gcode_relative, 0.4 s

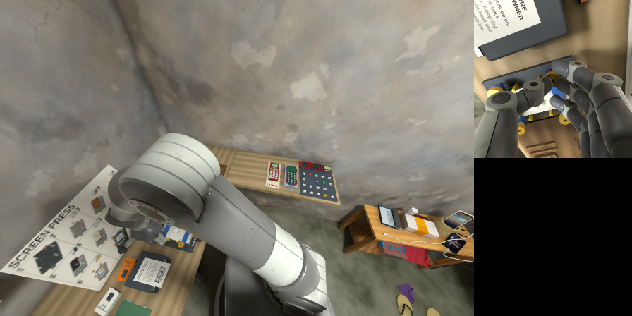R 247 492 83, 2 3 -100, 57 82 3, 3, tips 0 -13 176, 30 7 177, 0 14 178, -30 7 177. Base. Camera 19 153 831, 67 -3 -74, -5 -100 0

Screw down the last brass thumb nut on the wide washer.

G91 G1 X0.2 Y-0.5 Z-0.1 A0.4 B0.3 C-46.3 S0.0
